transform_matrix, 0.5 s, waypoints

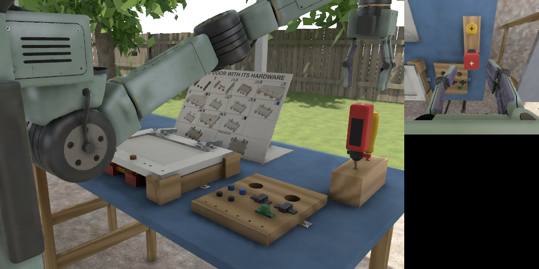R 816 -213 278, 0 0 -100, 3 -100 0, 62. Base. Camera 12 -501 360, 69 68 -26, 70 -71 0
matrix: 1.000 0.029 -0.001 0.816 0.029 -1.000 0.000 -0.213 -0.001 0.000 -1.000 0.278; gripper: 0.062
base: 0.000 0.000 0.000

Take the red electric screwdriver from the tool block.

matrix: 0.998 0.061 -0.004 0.815 0.061 -0.998 0.000 -0.213 -0.004 0.000 -1.000 0.156
